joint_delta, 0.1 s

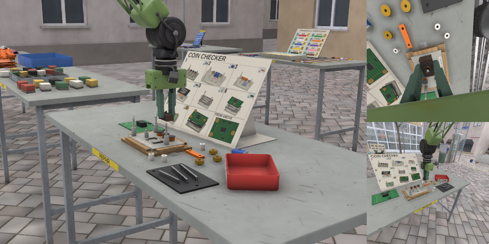R joints 0 37 100 0 43 -91, 861 -2 959, 0 0 -100, -100 -1 0, 25. Torso joints 603. Base. Camera 264 -1069 1245, 51 83 -24, 85 -52 0

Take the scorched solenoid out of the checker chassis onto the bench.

R530518502498480472489
